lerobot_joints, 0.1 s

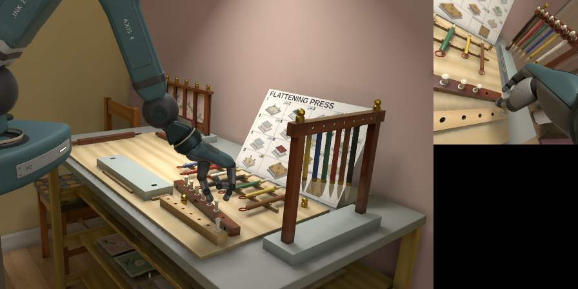R joints -13 26 134 -22 1, 516 118 97, 8 3 -100, 97 21 8, 10, tips 15 29 125, 15 65 126, 7 43 74. Torso joints 623. Base. Camera 611 -730 462, -12 95 -28, 99 14 5
{"j1.pos": -12.6, "j2.pos": 26.1, "j3.pos": 133.7, "j4.pos": -21.6, "j5.pos": 0.8, "grip.pos": 10, "thumb_x.pos": 14.9, "thumb_y.pos": 28.9, "thumb_z.pos": 124.7, "index_x.pos": 14.9, "index_y.pos": 64.8, "index_z.pos": 125.8, "middle_x.pos": 6.7, "middle_y.pos": 43.1, "middle_z.pos": 73.8, "t1.pos": 622.8, "forward.pos": 0.0, "left.pos": 0.0, "turn_left.pos": 0.0}

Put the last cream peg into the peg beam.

{"j1.pos": -7.4, "j2.pos": 25.0, "j3.pos": 134.8, "j4.pos": -22.3, "j5.pos": 0.0, "grip.pos": 10, "thumb_x.pos": 14.9, "thumb_y.pos": 29.1, "thumb_z.pos": 124.7, "index_x.pos": 14.8, "index_y.pos": 64.4, "index_z.pos": 125.7, "middle_x.pos": 6.6, "middle_y.pos": 43.2, "middle_z.pos": 73.3, "t1.pos": 622.8, "forward.pos": 0.0, "left.pos": 0.0, "turn_left.pos": 0.0}
